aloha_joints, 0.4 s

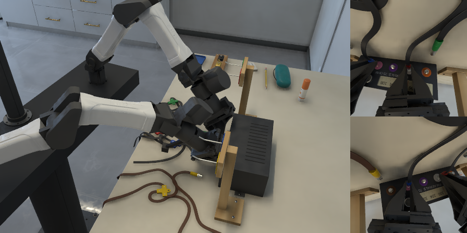R joints 40 75 35 23 100 36, 587 136 32, 67 33 -66, -12 93 34, 10. L joints 6 37 102 -1 90 19, 573 233 34, 66 -7 -75, -15 96 -22, 10. Camera 751 -552 761, -31 71 -63, 91 41 2
[0.103, 0.650, 1.781, -0.019, 1.573, 0.336, 0.13, 0.700, 1.304, 0.611, 0.394, 1.754, 0.634, 0.13]

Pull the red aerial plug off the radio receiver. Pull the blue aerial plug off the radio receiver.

[0.103, 0.648, 1.781, -0.013, 1.571, 0.334, 0.00, 0.700, 1.302, 0.608, 0.404, 1.752, 0.634, 0.00]
